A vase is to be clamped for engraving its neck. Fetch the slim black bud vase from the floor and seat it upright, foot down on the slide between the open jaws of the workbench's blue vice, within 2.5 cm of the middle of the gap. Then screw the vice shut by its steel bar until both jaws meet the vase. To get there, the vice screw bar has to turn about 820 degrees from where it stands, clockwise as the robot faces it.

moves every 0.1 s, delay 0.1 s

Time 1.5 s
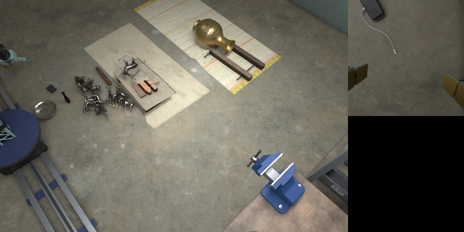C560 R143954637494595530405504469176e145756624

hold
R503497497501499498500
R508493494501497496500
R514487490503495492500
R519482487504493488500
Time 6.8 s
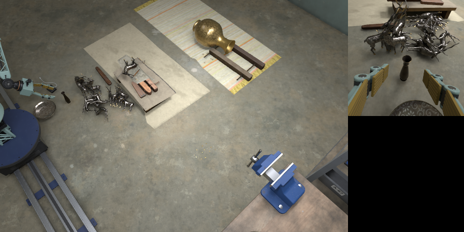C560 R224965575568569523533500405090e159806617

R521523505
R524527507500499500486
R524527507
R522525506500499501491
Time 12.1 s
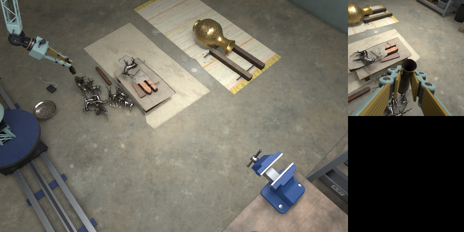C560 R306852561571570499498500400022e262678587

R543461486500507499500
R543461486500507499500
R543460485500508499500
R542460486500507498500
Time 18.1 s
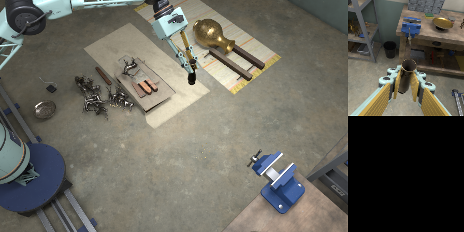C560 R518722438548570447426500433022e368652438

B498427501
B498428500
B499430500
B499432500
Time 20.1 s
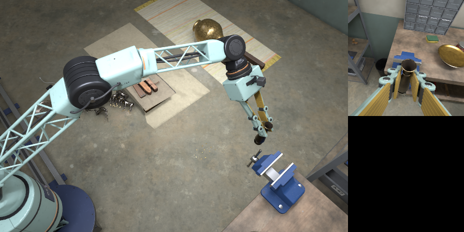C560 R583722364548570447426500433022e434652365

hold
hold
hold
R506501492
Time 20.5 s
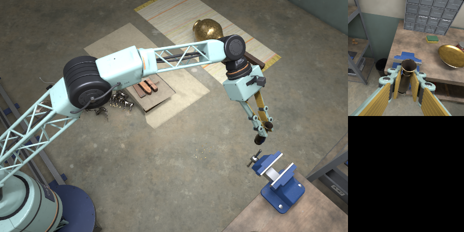C560 R583722365548570447426500433022e434652365

R513502482
R522505471500500501500
R527506464499500501500
R531507459
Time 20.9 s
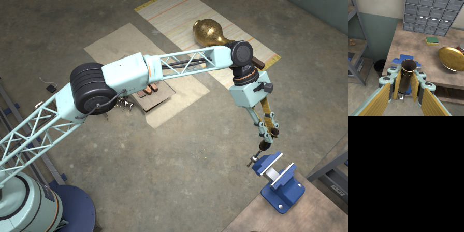C560 R589723357547571447426498433022e438656362

R531509459499500500500
R526514466
R520523475498499499500
R511527487
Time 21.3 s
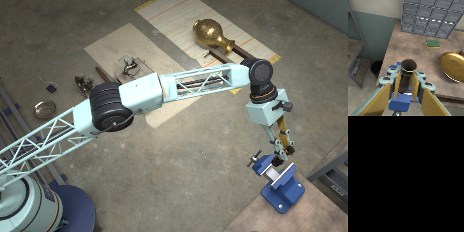C560 R601728341545572447425497434022e449669354

R504527496
R500525501
R498523502
R499521502
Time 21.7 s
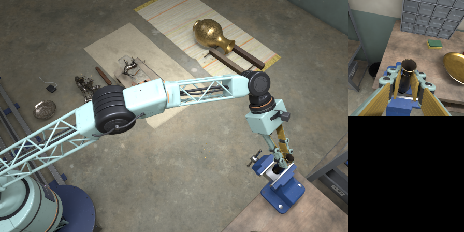C560 R603739339546570445426497433022e451672353

R499519501
R500516500
R499514500
R499512500
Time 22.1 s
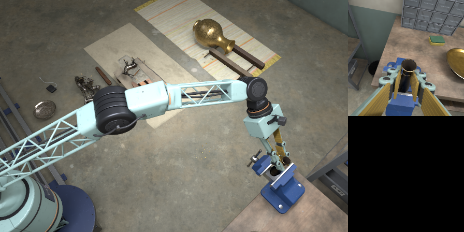C560 R603746339546570445426497433022e451673354

R500509501
R500505500
hold
hold
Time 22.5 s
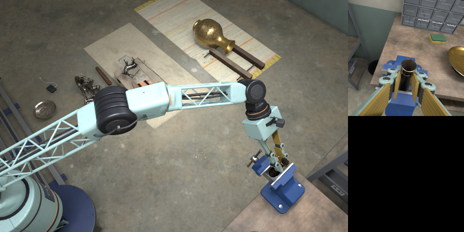C560 R603749340547570445426497433022e451673354

R500501500
R500502500501500501536
hold
R499503501501501501500
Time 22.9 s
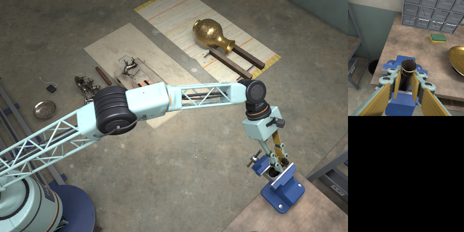C560 R603749340546570446426497433022e451673353

R497502504
R494499508
R491496512
R488497515
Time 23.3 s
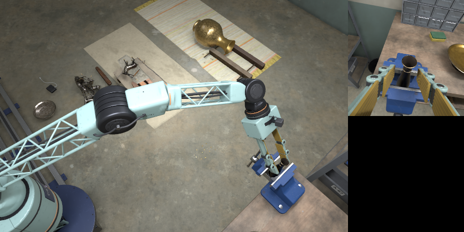C560 R602750341545571446426497433058e451673354

R485498520499500500500
R482497526498500499487
R480497534495500496500
R480500538491501493474
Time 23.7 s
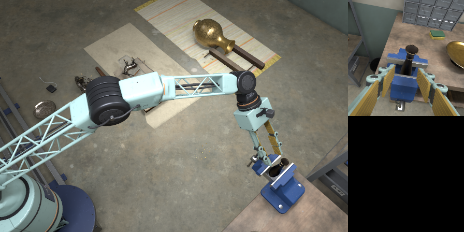C560 R595749351547569445426497433055e446667359

R481502543488501490500
R483504544486501488485
R486507539485501488500
R489514532485501488489
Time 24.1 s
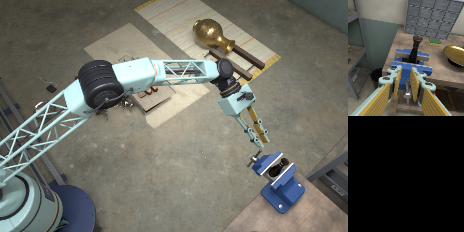C560 R587750367556552435425498433020e440665372

R494521521485501487500
R498527513485500486496
R502535504485500487500
R504538498485500487494
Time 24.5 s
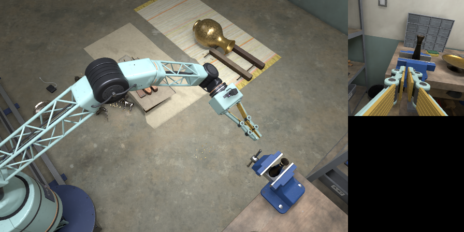C560 R585758375563528428425499434006e440676385

R506536494486500488500
R505531494488500489500
R504522495492500492500
R502515496494500495500
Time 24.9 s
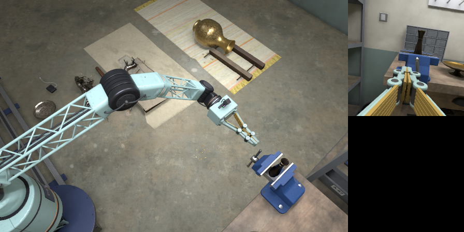C560 R586772374566506425425500434000e446696390

R501506497497500497500
hold
hold
R500500500
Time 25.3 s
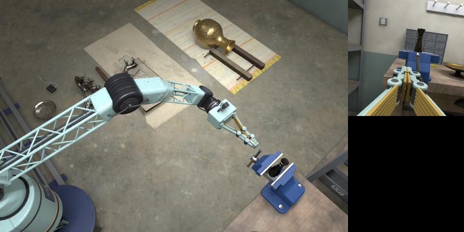C560 R587774373566501425425500434000e449703390

R501501499
R506500493
R511499486499500500500
R512496479
R507493478
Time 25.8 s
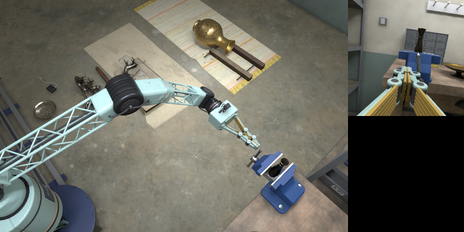C560 R589774370566501425425500434000e450704389

R495488478
R484487479500499500500
R474493476
R469501471
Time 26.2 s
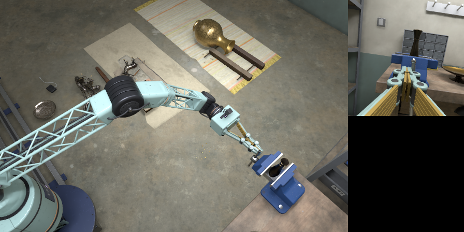C560 R588771362567500426426499433000e450696384

R468516470
R474530475
R487542487
R497546495
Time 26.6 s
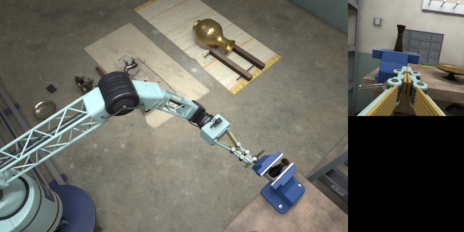C560 R578775352569500427427500431000e449688379

R510546507
R520541516
R528524524
R532511528
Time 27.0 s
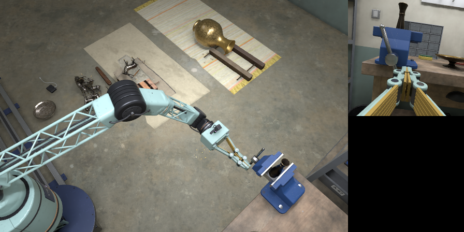C560 R579790352566500425425500434000e453704382

R534494528
R533481526
R523465520
R512457511
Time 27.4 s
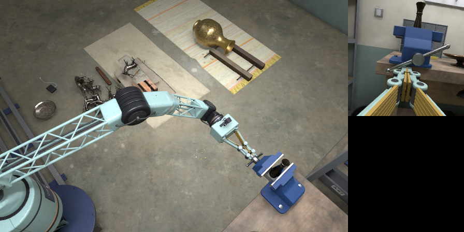C560 R592791363564501423423500436000e455718386

R498454499
R488454490
R477465479
R471481472
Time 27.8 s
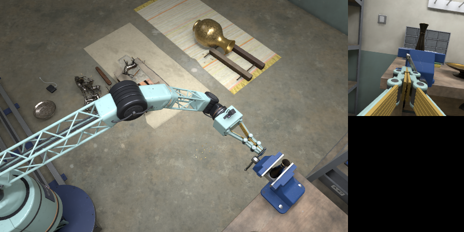C560 R593774364566501425425500434000e452703385

R468500470
R467512469
R473529474
R484541483
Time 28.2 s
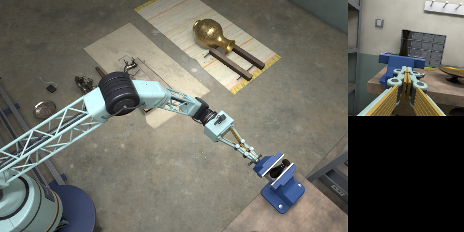C560 R581771354569500428428500431000e448687379

R496547493
R506549503
R518544514
R526532522
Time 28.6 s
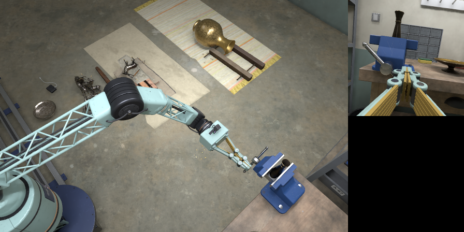C560 R578784350568499426426500432000e452697380

R532514527
R534501528
R531488525
R525481521
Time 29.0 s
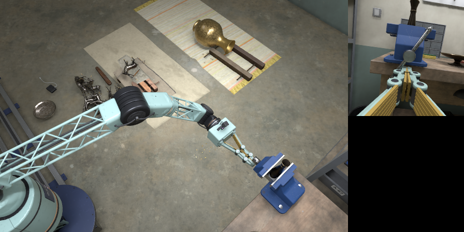C560 R589793359564500423423500436000e455716384

R514479512
R508483507
R503490503
hold
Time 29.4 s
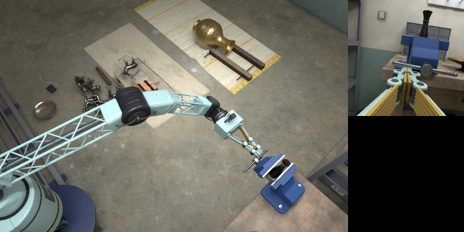C560 R596786365565501424424500435000e455717386

hold
hold
hold
hold
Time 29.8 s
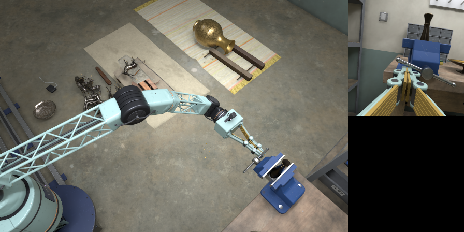C560 R596784365566500425425500434000e455715386

R500491500
R500483500
R499479499
R499480498
